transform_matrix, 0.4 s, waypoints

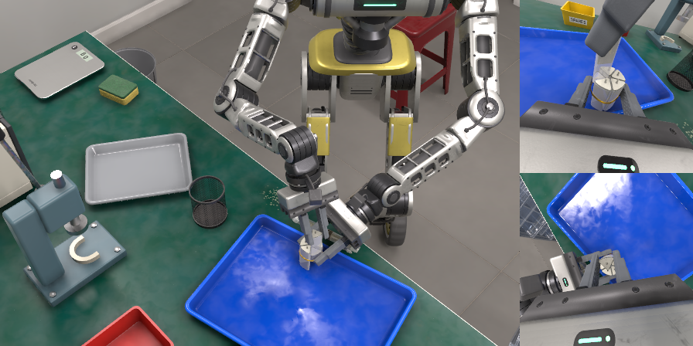R 598 -150 873, 37 21 -91, 48 -88 -1, 24. L 581 -157 795, 54 -77 -34, -82 -57 0, 50. Camera 1368 -216 1936, -66 -4 -75, -3 100 -3
right matrix: 0.798 0.476 0.369 0.598 0.430 -0.879 0.206 -0.150 0.422 -0.005 -0.906 0.873; gripper: 0.024
left matrix: 0.194 -0.820 0.539 0.581 -0.280 -0.573 -0.771 -0.157 0.940 -0.001 -0.340 0.795; gripper: 0.050

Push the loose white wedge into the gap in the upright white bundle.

right matrix: 0.798 0.476 0.369 0.598 0.430 -0.879 0.205 -0.150 0.422 -0.005 -0.907 0.848; gripper: 0.022
left matrix: 0.194 -0.819 0.539 0.582 -0.280 -0.573 -0.770 -0.157 0.940 -0.001 -0.341 0.794; gripper: 0.046
